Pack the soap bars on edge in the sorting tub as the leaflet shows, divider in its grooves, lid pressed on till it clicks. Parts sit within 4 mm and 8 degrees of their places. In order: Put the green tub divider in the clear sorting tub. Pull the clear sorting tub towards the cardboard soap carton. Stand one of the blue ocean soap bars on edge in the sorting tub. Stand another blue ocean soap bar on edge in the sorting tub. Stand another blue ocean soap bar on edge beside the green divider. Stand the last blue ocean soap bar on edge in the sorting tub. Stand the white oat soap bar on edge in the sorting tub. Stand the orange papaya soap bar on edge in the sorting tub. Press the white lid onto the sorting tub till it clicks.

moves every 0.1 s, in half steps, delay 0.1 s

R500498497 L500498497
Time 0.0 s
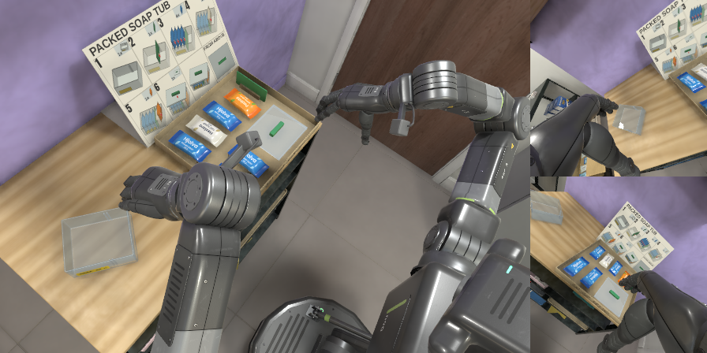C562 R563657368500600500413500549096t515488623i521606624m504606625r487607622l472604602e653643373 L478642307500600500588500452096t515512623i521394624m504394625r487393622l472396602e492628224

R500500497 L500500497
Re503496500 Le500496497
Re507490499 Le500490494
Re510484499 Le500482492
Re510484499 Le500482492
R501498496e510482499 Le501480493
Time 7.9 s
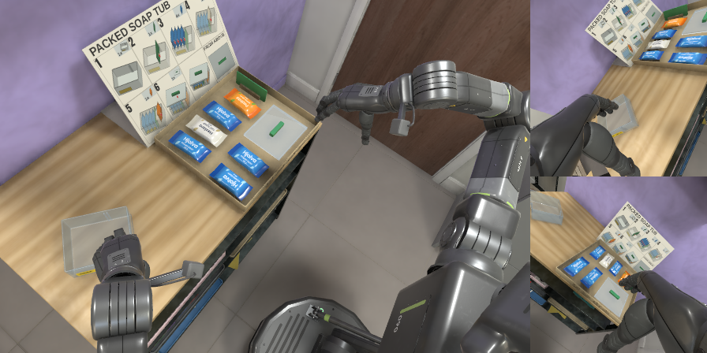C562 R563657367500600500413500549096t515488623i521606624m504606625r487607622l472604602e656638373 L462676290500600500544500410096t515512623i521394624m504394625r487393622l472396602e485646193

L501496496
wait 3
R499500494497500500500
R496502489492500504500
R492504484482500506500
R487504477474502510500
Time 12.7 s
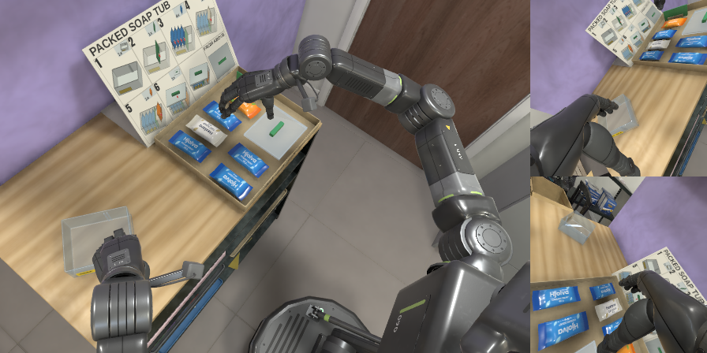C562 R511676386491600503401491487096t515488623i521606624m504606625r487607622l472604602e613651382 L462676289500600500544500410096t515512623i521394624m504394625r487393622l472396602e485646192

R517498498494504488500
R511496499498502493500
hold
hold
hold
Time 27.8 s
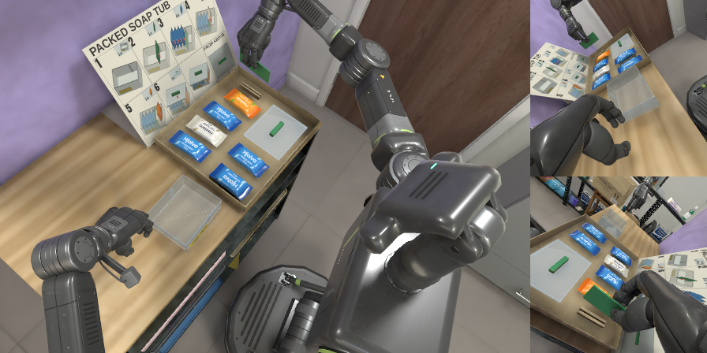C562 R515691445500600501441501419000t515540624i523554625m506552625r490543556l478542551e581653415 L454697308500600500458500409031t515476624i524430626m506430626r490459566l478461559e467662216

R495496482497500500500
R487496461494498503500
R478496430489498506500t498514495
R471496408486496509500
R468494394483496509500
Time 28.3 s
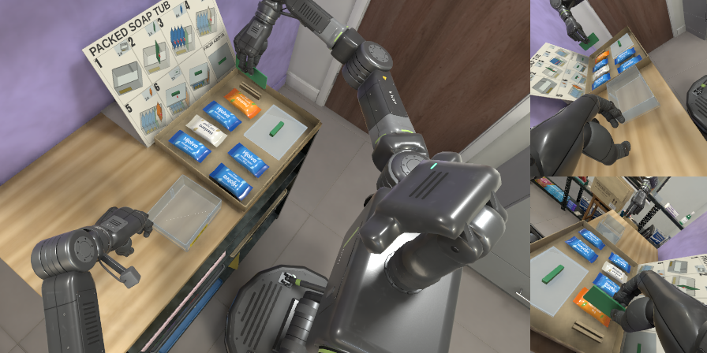C562 R512690436498600496442495419000t514540624i523553625m506552625r490543556l478542551e583655415 L454697309500600500458500409031t515476624i524430626m506430626r490459566l478461559e467662216

R465494388483496509500e524514501
R464496387483496509500e516510501
R464498387482496511500e507510501
R464496387480496509500e504514498
R464496387480496509500e500518497
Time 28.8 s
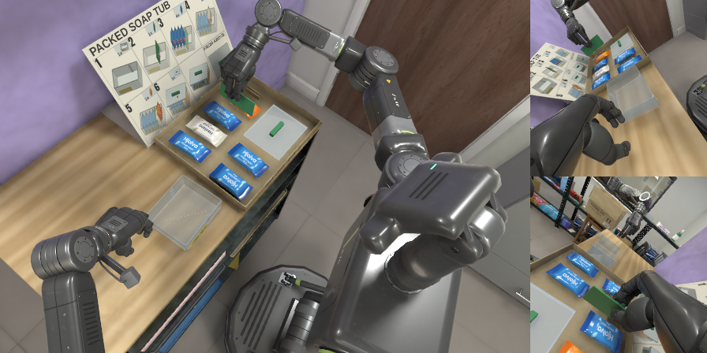C562 R503690410491598483446481418000t514540624i523553625m506552625r490543556l478542551e589658415 L454697308500600500458500409031t515476624i524430626m506430626r490459566l478461559e467662216

R464496387482496511500e490514499
R464496387482496511500
R464496387482496511500
R464496387482494511500
R464496387482496511500
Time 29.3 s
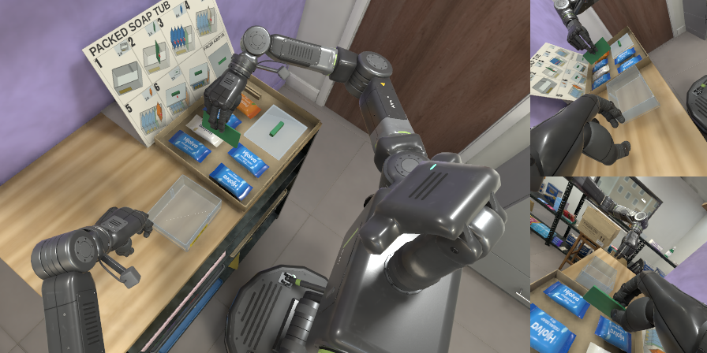C562 R494689382485594468450465421000t514540624i523553625m506552625r490543556l478542551e587662415 L454697308500600500458500409031t515476624i524430626m506430626r490459566l478461559e467662216

R464498387482496511500e466522493
R462496388482496511500e460524490
R464498389482496511500e454526487
R465502394483496509500e454530485
R470508406486496509500e457530484
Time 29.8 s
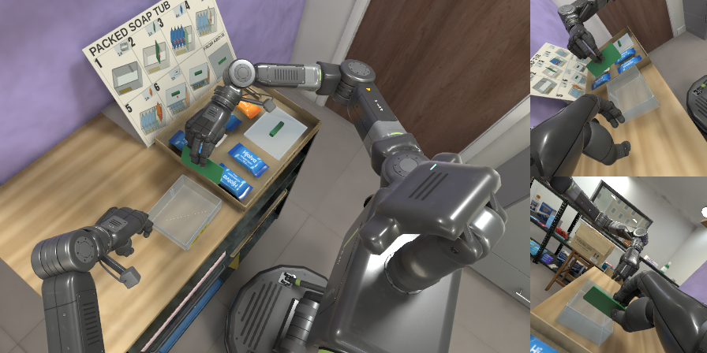C562 R484689355479586454457450425000t514540624i523553625m506552625r490543556l478542551e578668413 L454697308500600500458500409031t515476624i524430626m506430626r490459566l478461559e467662216

R479520431489498506500e470530485
R490530458493498504500
R498532482
R501526493
R501514499
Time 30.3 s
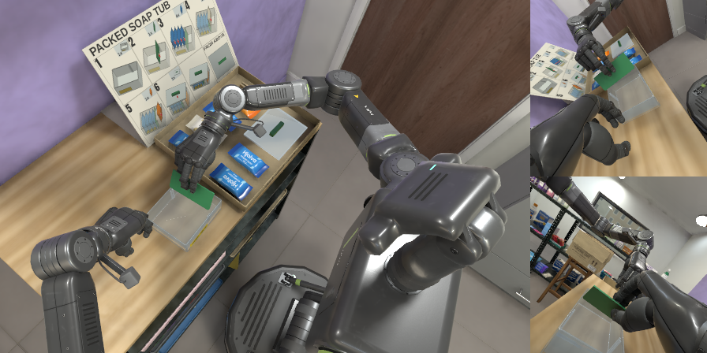C562 R481695343477582448460443428000t514540624i523553625m506552625r490543556l478542551e572674410 L454697308500600500458500409031t515476624i524430626m506430626r490459566l478461559e467662216

R500504500
hold
hold
hold
R506506500499502501500
R508512500497504500500
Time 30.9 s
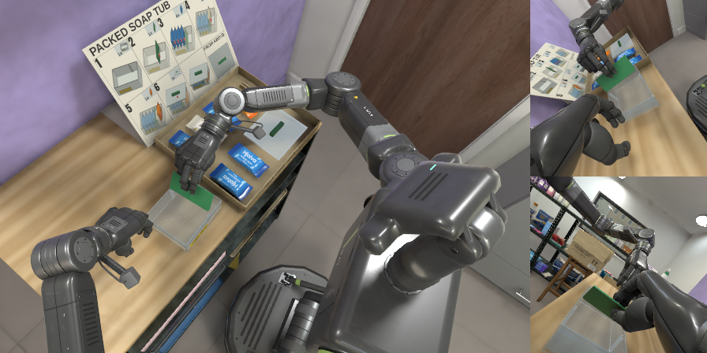C562 R480696343477582448460443428000t514540624i523553625m506552625r490543556l478542551e572676409 L454697308500600500458500409031t515476624i524430626m506430626r490459566l478461559e467662216

R508516500
R504514498
R499510501
R496506502
R499502499504500507500
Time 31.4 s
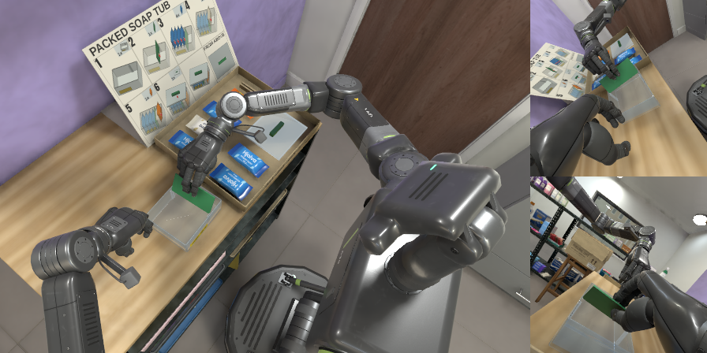C562 R481700343476582447459442429000t514540624i523553625m506552625r490543556l478542551e573678409 L454697308500600500458500409031t515476624i524430626m506430626r490459566l478461559e467662216

R504506496507500512500
hold
R504500498503500506500
hold
hold
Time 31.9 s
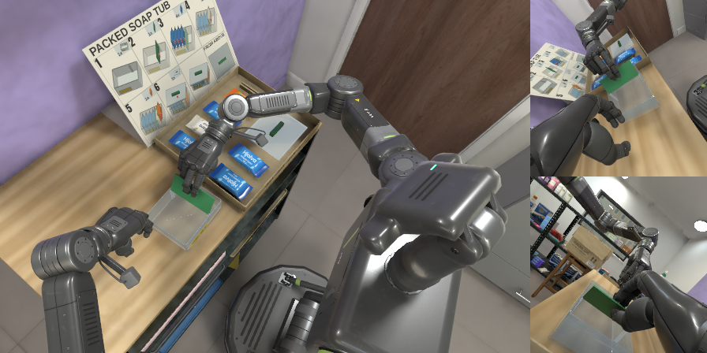C562 R481701343471582450462443427000t514540624i523553625m506552625r490543556l478542551e574678409 L454697308500600500458500409031t515476624i524430626m506430626r490459566l478461559e467662216

hold
hold
R501500499
R503500500
hold
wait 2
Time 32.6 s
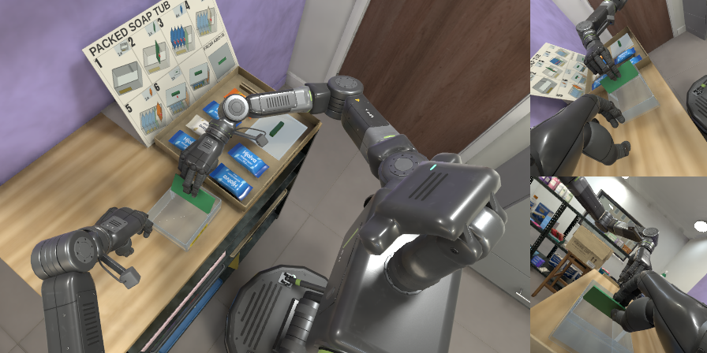C562 R481701343471582450463443427000t514540624i523553625m506552625r490543556l478542551e575678409 L454697308500600500458500409031t515476624i524430626m506430626r490459566l478461559e467662216

hold
R501498499
R501500499
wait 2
R504498501
R506498503
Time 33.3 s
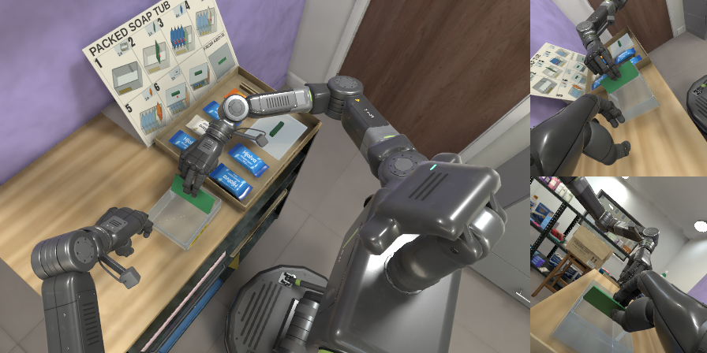C562 R481702343471582450463443427000t514540624i523553625m506552625r490543556l478542551e575679409 L454697308500600500458500409031t515476624i524430626m506430626r490459566l478461559e467662216

R506498505
R504498504501500499500
R501496499512500493500
R495494490525500485500
R494494483532500481500
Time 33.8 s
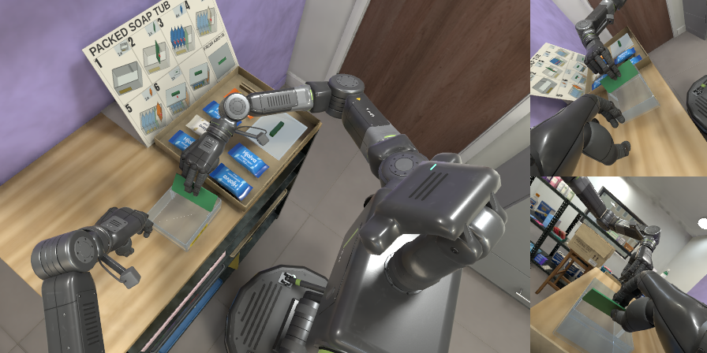C562 R482702344474585454461447425000t514539624i523553625m506552626r490543556l478542551e575678409 L454697308500600500458500409031t515476624i524430626m506430626r490459566l478461559e467662216

R491496480533500479500
R492500482535500478500
R491500483533502479500
R491500483535502480500t500514494
R491502483532500481500
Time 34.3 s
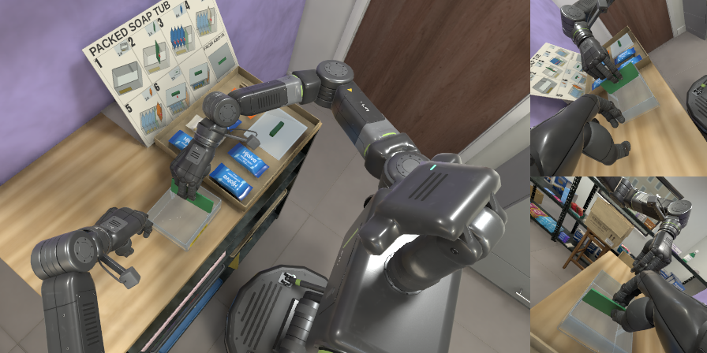C562 R480702341490597479454477414000t514539624i523553625m506552626r490543556l478542551e563667409 L453697308500600500458500409031t515476624i524430626m506430626r490459566l478461559e467662216

R494500489522500488500
hold
R503496500503500500500
hold
hold
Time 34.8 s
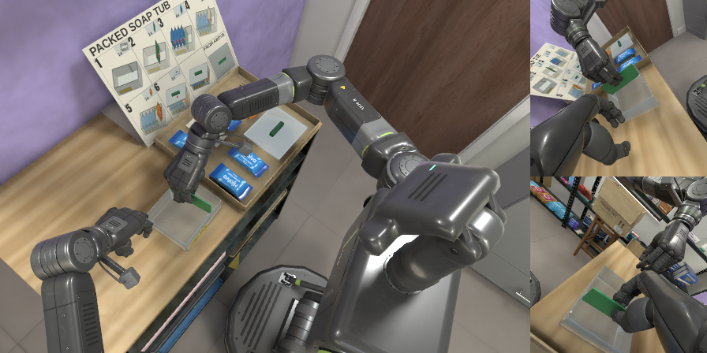C562 R479703340497600492453491412000t514539624i523553625m506552626r490543556l478542551e556661406 L454697308500600500458500409031t515476624i524430626m506430626r490459566l478461559e467662216

R501492499
R501484499
R503474500497500500500
R504470501493502502500
R506472505485504508500
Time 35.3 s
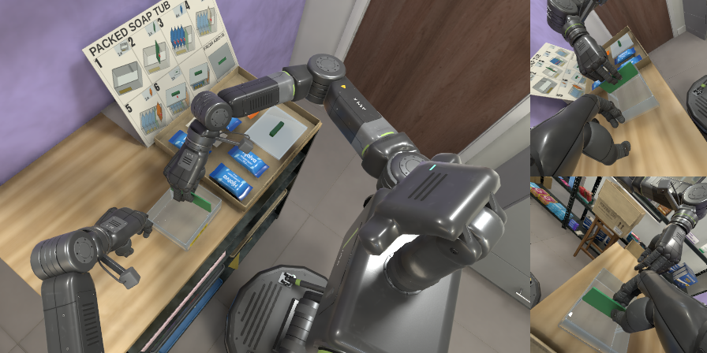C562 R479700340497600491453490412000t514539624i523553625m506552626r490543556l478542551e556660406 L453697308500600500458500409031t515476624i524430626m506430626r490459566l478461559e467662216

R506478508475506512500
R509484511467506515500
R509488514462506517500
R510490515462508517500e556540511
R509492514462508517500e553540508
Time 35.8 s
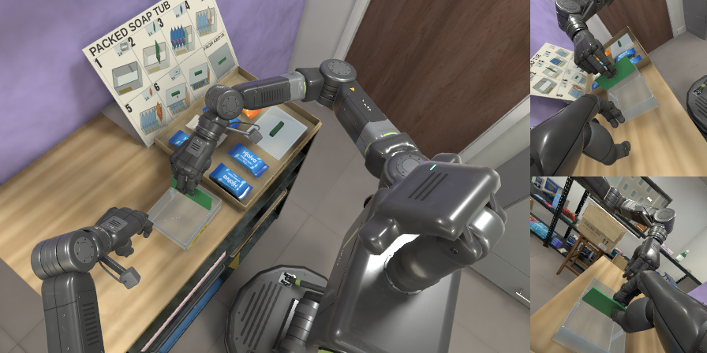C562 R480695342485594469451465420000t514539623i523553625m506552626r490543556l478542551e565666409 L454697308500600500458500409031t515476624i524430626m506430626r490459566l478461559e467662216

R507498510467506515500
R507506507473504511500
R504510504483502506500
R503512500
hold
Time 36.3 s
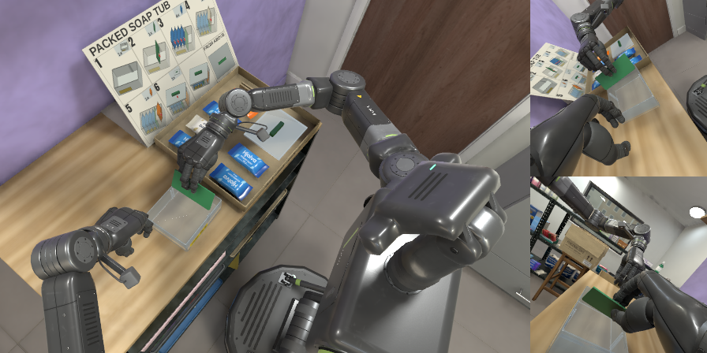C562 R481696343475583450453445432000t514539623i523553625m506552626r490543556l478542551e574675410 L454697308500600500458500409031t515476624i524430626m506430626r490459566l478461559e467662216

hold
hold
R501506499497500503500
R503512500495500506500
R503518500
R503514500
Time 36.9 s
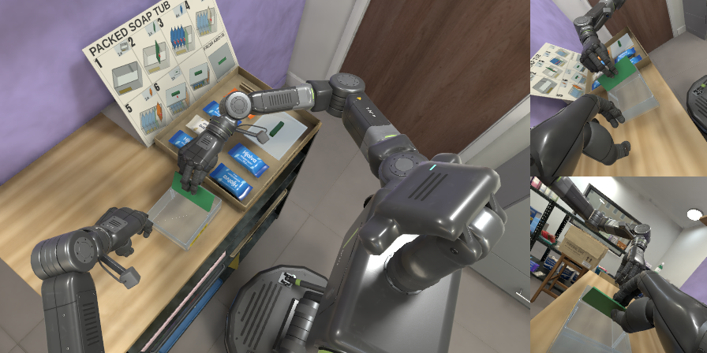C562 R481698343474582448453443433000t514539623i523553625m506552626r490543556l478542551e575677410 L454697308500600500458500409031t515476624i524430626m506430626r490459566l478461559e467662216

R497508500
R496504502501498501500
R499504499504498507500
R504506496507500512500
R507504496t501514495m500491495
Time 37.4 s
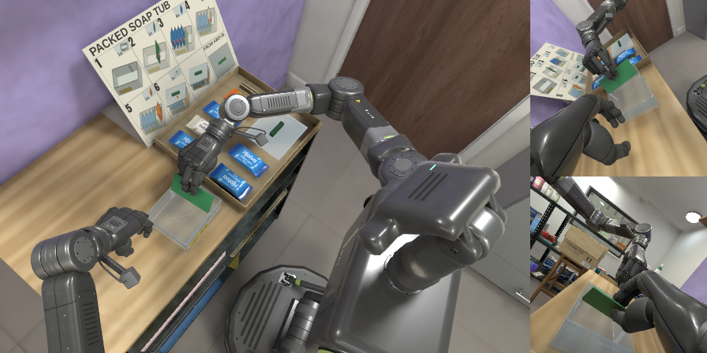C562 R480700344473581448455442432000t514539623i523553625m506552626r490543556l478542551e575679409 L453697308500600500458500409031t515476624i524430626m506430626r490459566l478461559e467662216

R504500498503500506500
hold
hold
hold
hold
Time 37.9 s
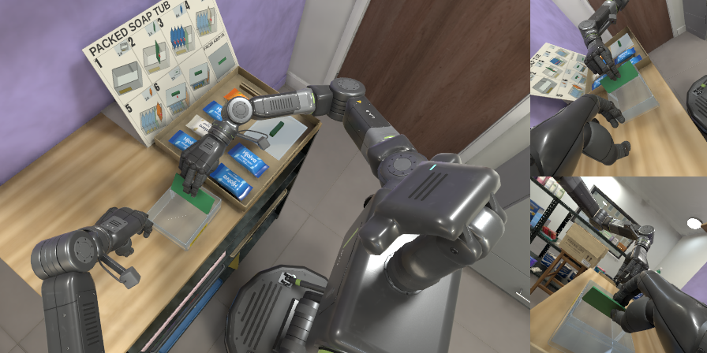C562 R481701343469581450458441431000t514539624i523553625m506552625r490543556l478542551e577680409 L453697308500600500458500409031t515476624i524430626m506430626r490459566l478461559e467662216

R503498497
R503500497
hold
R504500501
R504498504
R506498505
R506498505
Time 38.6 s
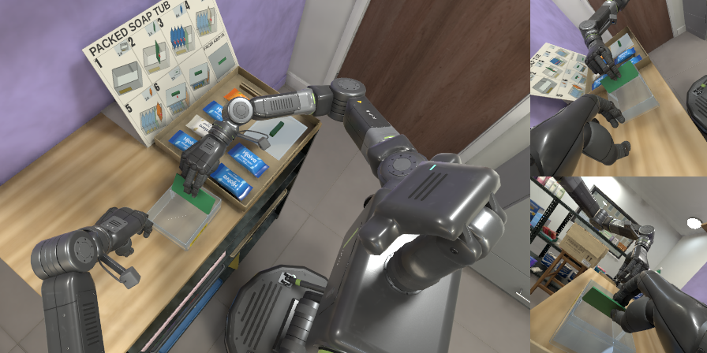C562 R481702344469581450458441431000t514539624i523553625m506552625r490543556l478542551e577680409 L454697308500600500458500409031t515476624i524430626m506430626r490459566l478461559e467662216

R504498501507500496500
R498496493519500488500
R494494486529500481500
R491494483533500479500
R492498482533500479500
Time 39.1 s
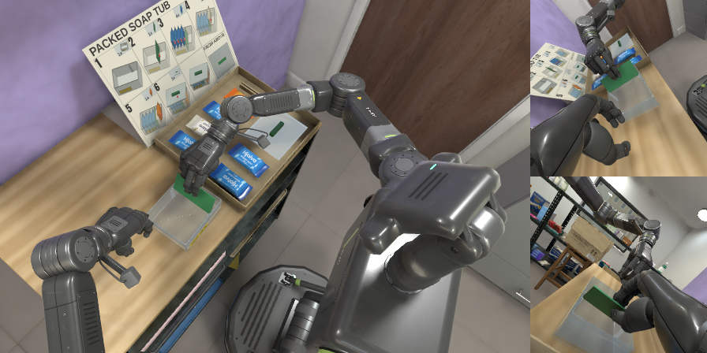C562 R481702344474587459455451425000t514539624i523553625m506552625r490543556l478542551e574676410 L454697308500600500458500409031t515476624i524430626m506430626r490459566l478461559e467662216

R491500480535500480500
R491500480535500480500
R491502480535500480500
R494502486528500482500
hold
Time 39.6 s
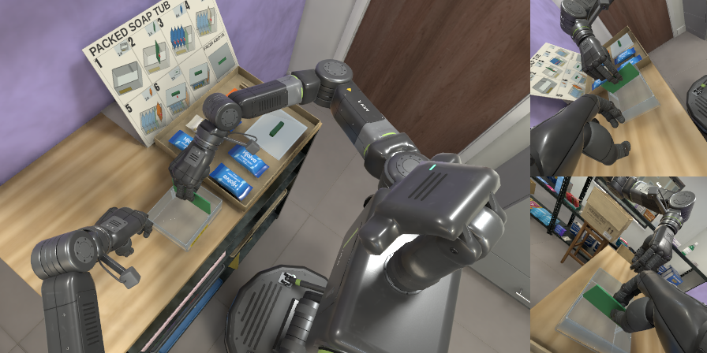C562 R479702341490598485449482416000t514539624i523553625m506552625r490543556l478542551e561665408 L454697308500600500458500409031t515476624i524430626m506430626r490459566l478461559e467662216

hold
hold
R501494499
R501488499
R501478499
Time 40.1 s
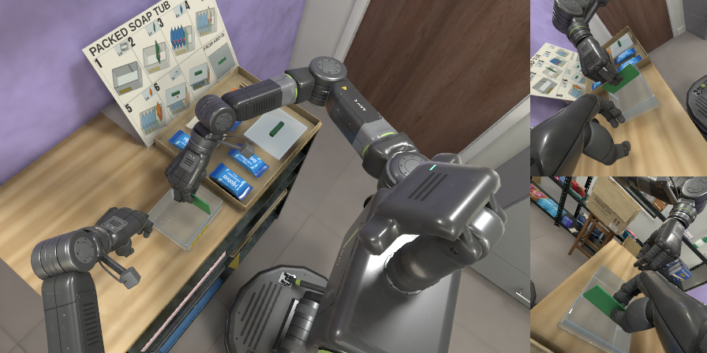C562 R479702340495600491448490415000t514539624i523553625m506552625r490543556l478542551e557663407 L454697308500600500458500409031t515476624i524430626m506430626r490459566l478461559e467662216

R503472500499500504500
R506470503492500509500
R507476504485500513500
R510484507478500518500
R512490508472500524500
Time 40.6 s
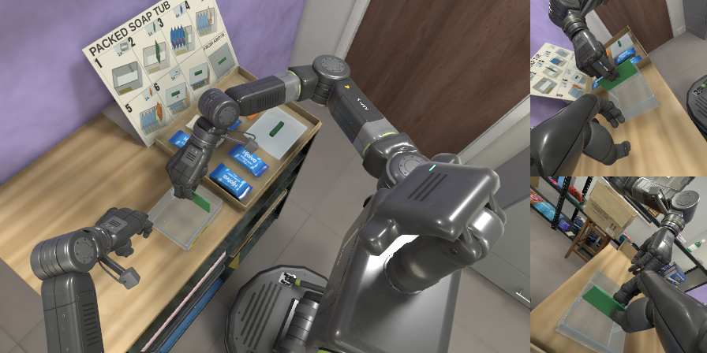C562 R479697340491599487449484416000t514539624i523553625m506552625r490543556l478542551e560663408 L453697308500600500458500409031t515476624i524430626m506430626r490459566l478461559e467662216

R513492509471502525500
R512492511470502526500e558536511
R512492508471502525500
R510496510472500524500
R509502505478500521500
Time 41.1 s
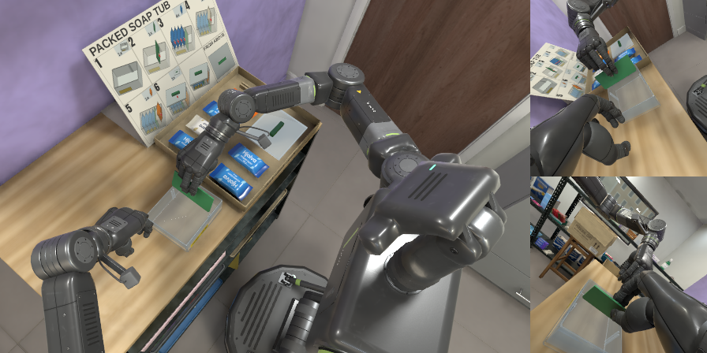C562 R481695342471589465454455423000t514539624i523553625m506552625r490543556l478542551e573671411 L454697308500600500458500409031t515476624i524430626m506430626r490459566l478461559e467662216

R506510505484500515500
R504512501492500509500
R503512500496500504500
R501506499499500501500
hold
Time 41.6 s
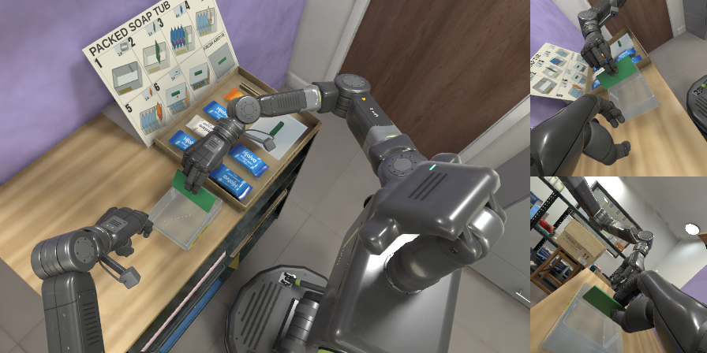C562 R482697343462581455460442429000t514539624i523553625m506552625r490543556l478542551e579678410 L454697308500600500458500409031t515476624i524430626m506430626r490459566l478461559e467662216

hold
hold
R500492500498498496500
R500488500496496493500
R497488500494494489500
R497494500493492488500
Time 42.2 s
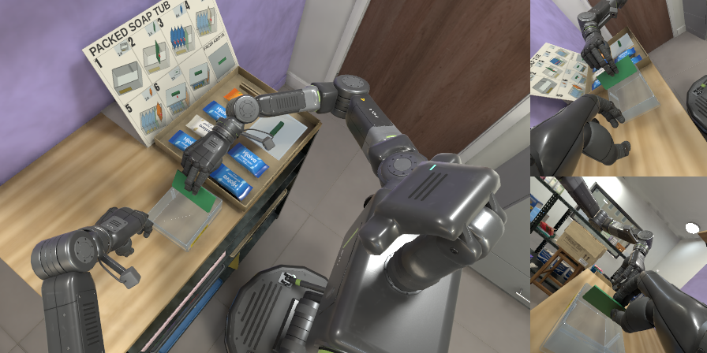C562 R482696343464581453459441430000t514539624i523553625m506552625r490543556l478542551e578678410 L454697308500600500458500409031t515476624i524430626m506430626r490459566l478461559e467662216

R497500500495494490500
R500506500
hold
hold
R501498499
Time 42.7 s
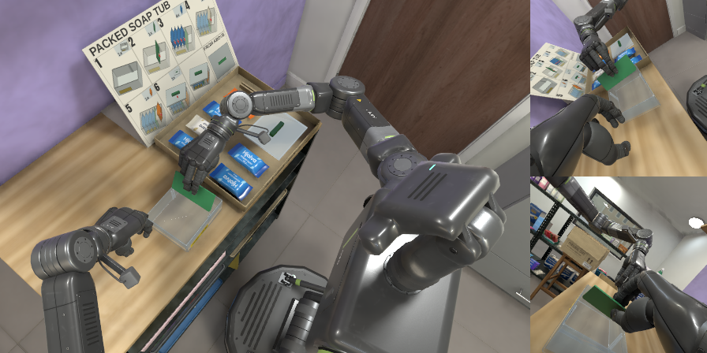C562 R481697343471581449458442430000t514539624i523553625m506552625r490543556l478542551e576679409 L454697308500600500458500409031t515476624i524430626m506430626r490459566l478461559e467662216

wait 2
R501504499499498499500
R501508499
R501514499
R501514499
R499510501
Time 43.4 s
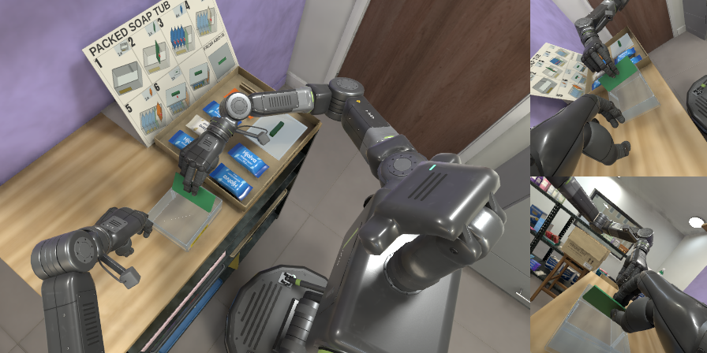C562 R481699343472581449459442430000t514539624i523553625m506552625r490543556l478542551e575680409 L453697308500600500458500409031t515476624i524430626m506430626r490459566l478461559e467662216

R497502503500500503500
R499502501504500507500
R504506496507500512500
hold
Ri500495498
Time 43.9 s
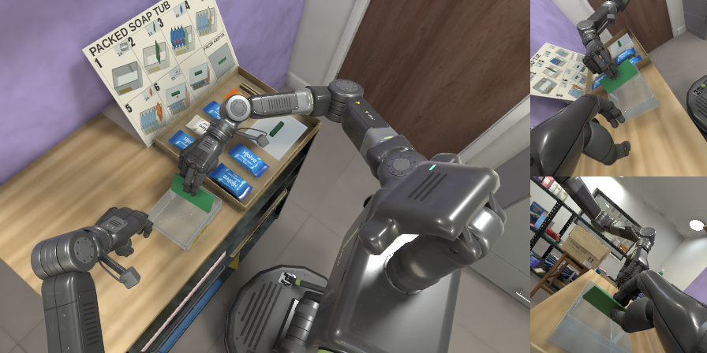C562 R481701343469581450461442429000t514539624i523553625m506552625r490543556l478542551e576681408 L454697308500600500458500409031t515476624i524430626m506430626r490459566l478461559e467662216

hold
hold
hold
R504500498
hold
hold
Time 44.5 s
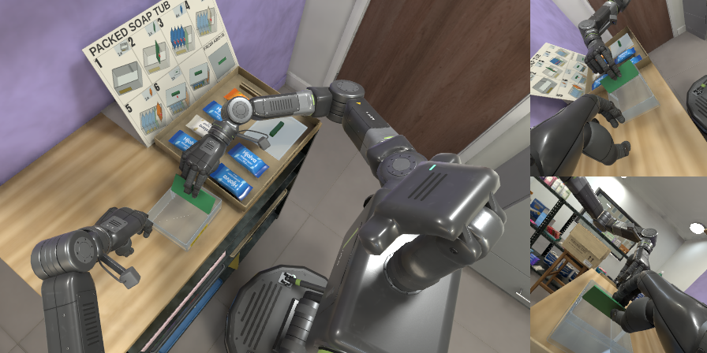C562 R481701343467581451462441428000t515539624i524553625m506552625r490543556l478542551e577682408 L453697308500600500458500409031t515476624i524430626m506430626r490459566l478461559e467662216

R503498500
R504500501
R504500504
R506498505
R504496501507500496500
R500494494518500489500
